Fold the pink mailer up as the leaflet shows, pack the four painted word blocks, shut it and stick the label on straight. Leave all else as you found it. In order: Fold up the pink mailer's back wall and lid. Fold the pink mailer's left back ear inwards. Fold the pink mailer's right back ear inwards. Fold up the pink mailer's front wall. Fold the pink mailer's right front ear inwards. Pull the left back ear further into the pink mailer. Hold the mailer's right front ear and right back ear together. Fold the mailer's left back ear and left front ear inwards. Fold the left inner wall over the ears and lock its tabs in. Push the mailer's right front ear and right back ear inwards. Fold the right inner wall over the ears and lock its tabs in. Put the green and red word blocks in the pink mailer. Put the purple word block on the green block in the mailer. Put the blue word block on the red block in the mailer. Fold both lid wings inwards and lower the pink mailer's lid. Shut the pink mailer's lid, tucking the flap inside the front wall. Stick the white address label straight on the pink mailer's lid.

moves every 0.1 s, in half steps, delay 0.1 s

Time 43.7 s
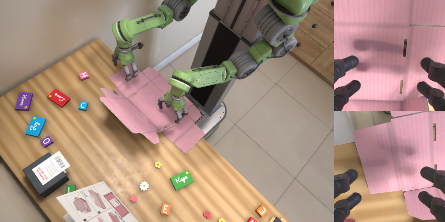C563 R480769435501600500554499416080t518452646i518548647m482548646r482452646e534719486 L537777389500600500571499430079t518548647i518452647m482452647r482547647e604728422

R416502455500538502500 L453506526
R420506437500536502500 L451510516
R426506434500532502500 L454514505
R455504457498522504500 L472508499
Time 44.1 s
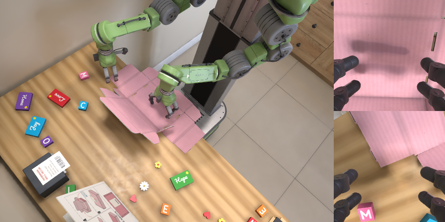C563 R462770426501600501530500405080t518452646i518548647m482548646r482452646e518716473 L526779393501600500571499430079t518548647i518452647m482452647r482547647e597727420

L492502501
R504496500
hold
R502498502500500500500
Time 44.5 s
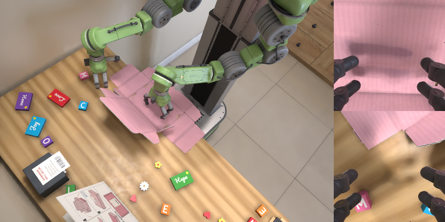C563 R458770422500600500523500403080t518452646i518548647m482548646r482452646e517715472 L524780394500600500571500430079t518548647i518452647m482452647r482547647e596727420

hold
L498502496
L500502496
hold
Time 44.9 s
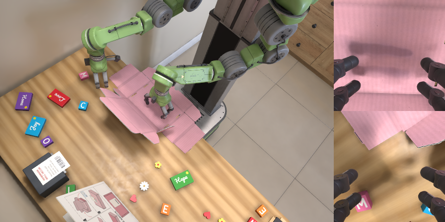C563 R458770422500600500523500403080t518452646i518548647m482548646r482452646e517715472 L524780393500600500571500430079t518548647i518452647m482452647r482547647e596727419

hold
hold
hold
hold
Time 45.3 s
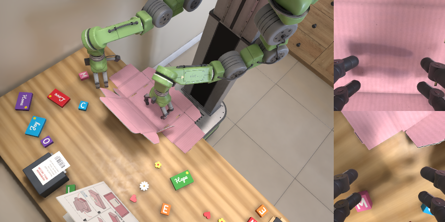C563 R458770422500600500523500403080t518452646i518548647m482548646r482452646e517715472 L524780393500600500571500430079t518548647i518452647m482452647r482547647e596728419

hold
hold
hold
hold
hold
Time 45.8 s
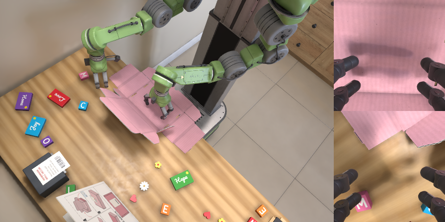C563 R458770422500600500523500403080t518452646i518548647m482548646r482452646e517715472 L524780393500600500571500430079t518548647i518452647m482452647r482547647e596728419

R504516498500502500500 L504524504
R506532495 L507546505500502500500
R507540495500504500500 L505546506
R507538495500504500500 L502530502
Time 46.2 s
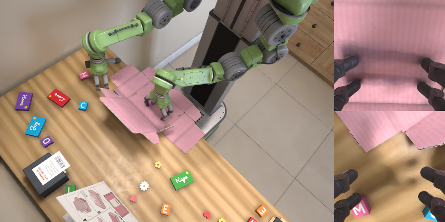C563 R459776422501600500521500402080t518452646i518548647m482548646r482452646e517717472 L524786394500600500571500429079t518548647i518453646m482452646r482548646e597730420

R508540497500504500500 L504536502
R507538493500504498500 L504542500
R516530480 L506544499
R525522473502498496500 L506544499i500498501m500498501
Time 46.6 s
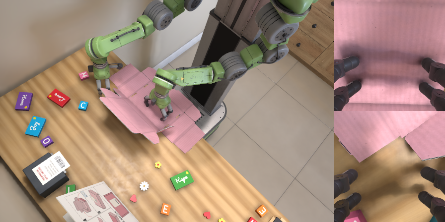C563 R463783420502600500519500402080t518452646i518548647m482548646r482452646e517720471 L524786394499600499571500429079t518549646i518454645m482454646r482550646e596730420

R542514493503484494500 Li500497502r500497502
R554506518503470492500 Lm500497501
R568504529501462494500
R576504528502462496500i500499500 Lt500499500i500497502m500497501r500496502
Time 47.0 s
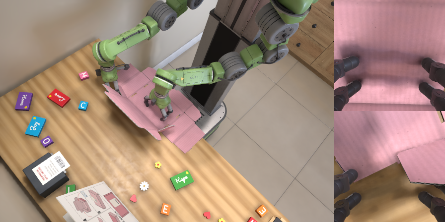C563 R473784423505600502536500407081t518452646i518549647m482548646r482452646e524722475 L524786394499600499571500429079t519549646i518453646m482453646r482550646e596730420

R578504515500462500500 Li500496502m500496501
R578502499500460504500e554522534 Lr500495502e506512503
R570498478499460508500e543526523 Lt500498500m500495501e504510504
R558498465497466508500 Li500495502m500495501
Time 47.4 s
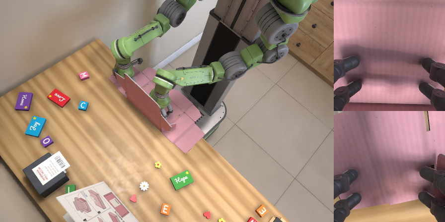C563 R489784424502600501560500420079t518452646i518547647m482546647r482452646e535726483 L524786394498600499571501429079t519548646i518453646m482453646r482549646e596730420

R541496453498474504500 Lt500498501m500495501r500495502
R522496449500482500500m500502500 Li500495502r500495503
R508498463500490500500
R497500488m500503500 Li500495502
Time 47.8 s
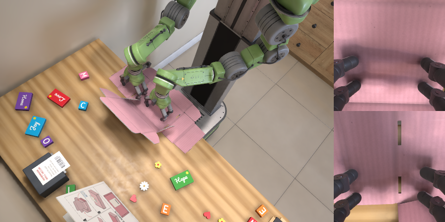C563 R496783416499600500571501430079t518452646i518547647m482547647r482452646e536726480 L524786393498600499571501429079t519547647i518452646m482452647r482548647e596730420

R482496522496500500500
R467494550494500503500 Lm500495500
R461492565495500507500
R465490562495500507500 L504542502t499500500
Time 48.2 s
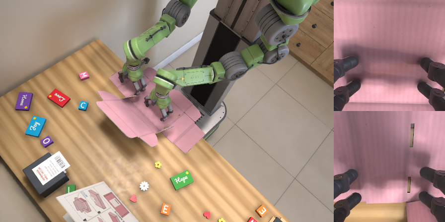C563 R491781425496600496571500430080t518452646i518547647m482549647r482452646e539727487 L524786393498600499571501429079t519547647i518452647m482450647r482548647e596730420

R490488539493500509500m500499500 L504524502
R518484514489500511500 L504502502m500501500
R534480502487500514500 L504480502t501498500i500503500m500503500r500495500
R539480504487500514500 L502464504t501494500i500511499m500510500r500491499
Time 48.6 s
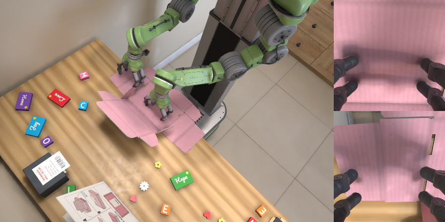C563 R493777430487598487571500430079t518452646i518547647m482548647r482452646e547728497 L524783393500600500571500429077t518546647i518453648m482450647r482544648e596729420

R527486505 L502466504t501488499i500521497m500517499r500485497
R513494505 Lt500503499i500497499m500500499r500506499
Lt500507500i500490500r500510500
Lm500492500
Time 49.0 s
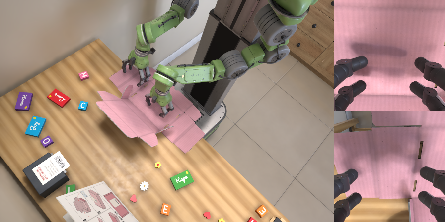C563 R496775431485598485571500430079t518452646i518547647m482548647r482452646e550728501 L524780394500600500571500429072t519545646i518457647m482455646r482544647e596727420

Lt500503500
hold
hold
L504498504
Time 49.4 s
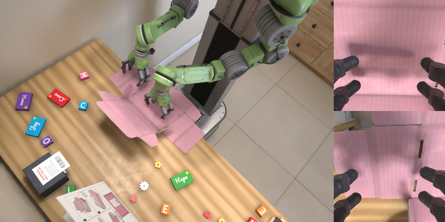C563 R496776430485598485571500430079t518452646i518547647m482548647r482452646e550728501 L524780394500600500571500429079t519548647i518452647m482452646r482547647e596727420

hold
hold
hold
hold
